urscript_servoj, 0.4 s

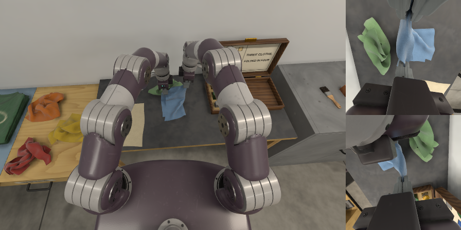R joints -12 53 18 55 3 53 -80, 580 -70 153, 0 5 -100, 100 0 0, 6. L joints -15 56 20 54 4 48 -78, 569 41 108, 1 -6 -100, -100 0 -1, 3. Torso joints 831. Base. Head 0 60. Camera 10 0 830, 49 0 -87, 0 -100 0
servoj([-0.2069, 0.9208, 0.3229, 0.9557, 0.0561, 0.9268, -1.3944]) # right
rq_move(238) # right
servoj([-0.2615, 0.9854, 0.3574, 0.9438, 0.0743, 0.8305, -1.3614]) # left
rq_move(246) # left
set_torso([0.831])
set_base([0.000, 0.000, 0.0000])
set_head([-0.0006, 1.0509])

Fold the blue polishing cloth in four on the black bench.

servoj([-0.2198, 0.7329, 0.3862, 1.1194, 0.0557, 0.8862, -1.3827]) # right
rq_move(235) # right
servoj([-0.2750, 0.8056, 0.4196, 1.0983, 0.0729, 0.7940, -1.3493]) # left
rq_move(253) # left
